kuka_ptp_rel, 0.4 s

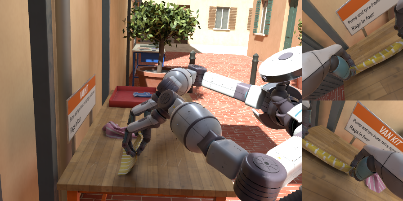R joints 140 41 -95 112 61 -77 75, 791 -80 939, 6 0 -100, 100 0 6, 0, tips 22 50 152, 30 69 154, 6 70 153. L joints 122 48 -73 113 56 -85 61, 793 156 943, 6 1 -100, -100 1 -6, 0, tips 22 -51 151, 30 -71 154, 6 -70 153. Torso joints 264. Base. Camera 758 1289 1459, -1 -97 -26, -100 0 4

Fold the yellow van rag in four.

R: PTP_REL {A1 2.67, A2 0.80, A3 1.73, A4 2.00, A5 0.21, A6 -1.73, A7 0.51}
R: GRIP(0.1)
L: PTP_REL {A1 2.36, A2 0.47, A3 1.79, A4 1.87, A5 0.47, A6 -1.67, A7 0.48}
L: GRIP(0.1)
SET_torso({t1 2.1})
